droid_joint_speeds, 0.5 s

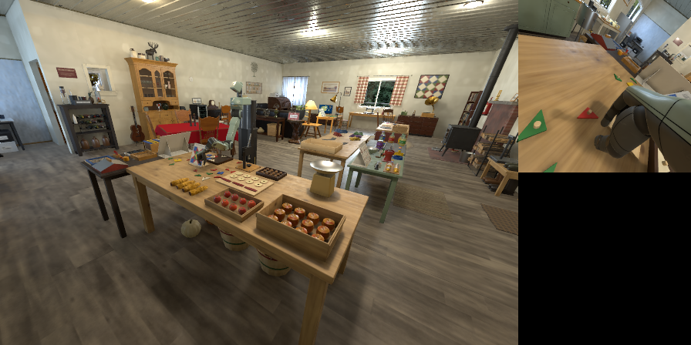R joints -19 35 80 -41 -112 77, 687 74 82, 0 -1 -100, 26 -97 1, 10, tips 19 36 149, 21 77 150, 8 52 90, -14 49 79. Torso joints 598. Base. Camera 1854 1595 756, -76 -53 -38, -59 81 3

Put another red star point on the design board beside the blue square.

[0.18, 0.31, -0.69, 0.07, 0.13, 0.49, 0.91, 0.000, 0.000, 0.000, 0.000, 0.000, 0.000, 0.000, 0.000, 0.000, 0.000, 0.000, 0.000, 0.000, 0.000, 0.000, 0.000]
